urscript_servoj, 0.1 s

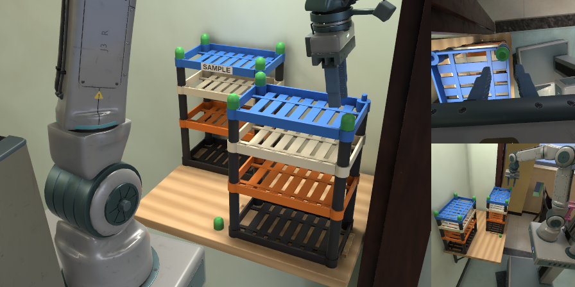R joints 14 8 -28 104 -5 65 56, 356 -308 1148, -2 -17 -99, -99 10 0, 37. Torso joints 523. Base. Camera -438 -397 1473, 81 33 -47, 37 -93 -3
servoj([0.2407, 0.1410, -0.4973, 1.8098, -0.0951, 1.1261, 0.9755])
rq_move(169)
set_torso([0.523])
set_base([0.000, 0.000, 0.0000])

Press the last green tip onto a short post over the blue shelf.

servoj([0.1564, 0.0539, -0.4379, 1.8495, -0.1635, 1.1832, 1.1424])
set_base([0.000, 0.000, -0.0001])
